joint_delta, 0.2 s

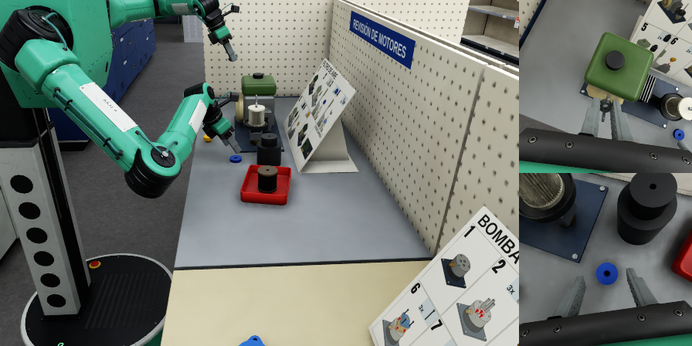R joints 47 26 -74 115 -150 81 51, 521 0 58, 44 24 -86, 48 -88 0, 60. L joints 84 70 -79 128 -112 86 71, 532 338 266, 43 8 -90, 23 -97 2, 16. Torso joints 732. Base. Camera 526 -1236 614, 6 88 -47, 100 -7 1

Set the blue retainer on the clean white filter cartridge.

R491496494480488482497500 L500500500500500500500485 B500500500
